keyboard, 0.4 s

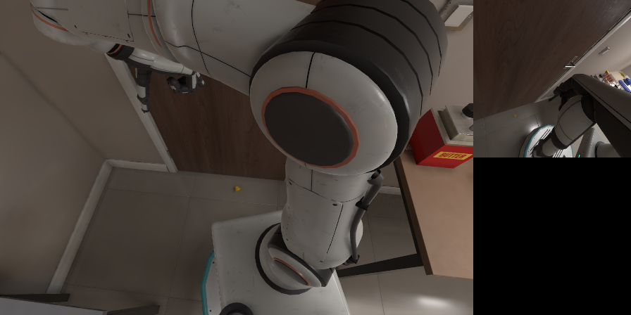R -165 453 456, -4 100 -1, 83 4 56, 100, tips 21 -15 175, 26 151 176, 3 63 110, -14 57 94, -30 56 85. Base. Head -10 60. Camera 1548, 0 87 50, 100 0 0

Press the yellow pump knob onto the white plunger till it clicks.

> f20 x1 thumb 0 -1 0 index -1 0 -1 middle 0 1 -1
